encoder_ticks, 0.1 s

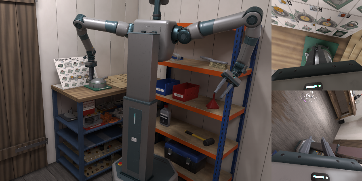R joints 11 112 -77 124 -72 62 -34, 16 -530 1044, -64 30 -71, -31 74 60, 42. L joints 69 123 -124 111 -98 38 87, 58 689 942, 0 0 -100, 99 17 0, 13. Torso joints 894. Base. Camera -1514 -884 1470, 80 53 -28, 56 -82 4
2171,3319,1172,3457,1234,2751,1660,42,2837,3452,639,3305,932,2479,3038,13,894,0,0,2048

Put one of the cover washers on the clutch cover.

2171,3319,1172,3457,1234,2752,1660,43,2836,3450,638,3304,935,2482,3037,0,894,0,0,2048
